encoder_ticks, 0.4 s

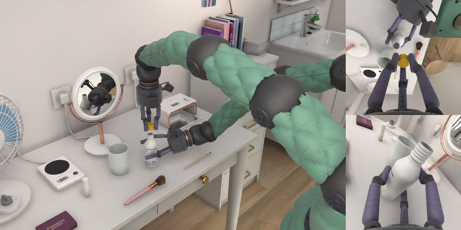R joints 5 75 26 43 95 50 -30, 738 77 58, 49 85 -21, 53 -9 84, 60. L joints -9 60 11 47 -22 67 139, 703 83 186, 0 1 -100, -86 -51 0, 26. Torso joints 251. Camera -81 726 787, 63 -60 -48, -69 -72 0
2103,2907,2346,2539,3131,2615,1705,60,1947,2727,2168,2585,1799,2812,3631,26,251

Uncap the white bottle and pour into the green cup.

2048,2806,2350,2644,3139,2531,1879,54,2002,2468,2290,2854,1764,2677,3641,19,251
